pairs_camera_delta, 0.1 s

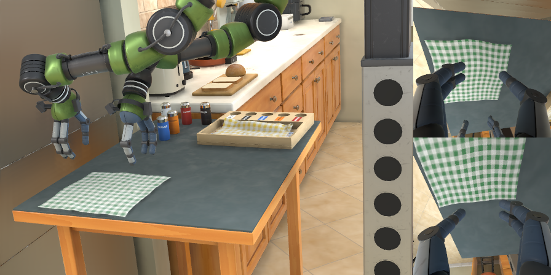R -166 40 1359, 9 95 30, 40 -31 87, 60, tips 0 -39 146, 12 38 146, -12 38 147. L -341 23 1424, 14 90 41, 38 -43 82, 60, tips 0 39 145, 12 -38 147, -12 -38 147. Base. Camera 525, -9 -95 -29

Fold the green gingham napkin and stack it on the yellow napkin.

R: position x=-15 y=+5 z=-8 rotation rx=-0.2 ry=+0.0 rz=+0.2 grip=+1 thumb thumb_x=+0 thumb_y=+0 thumb_z=+0 index index_x=+0 index_y=+0 index_z=+0 middle middle_x=+0 middle_y=+0 middle_z=+0 | L: position x=-14 y=+5 z=-9 rotation rx=-0.3 ry=-0.1 rz=+0.2 grip=+1 thumb thumb_x=+0 thumb_y=+0 thumb_z=+0 index index_x=+0 index_y=+0 index_z=+0 middle middle_x=+0 middle_y=+0 middle_z=+0
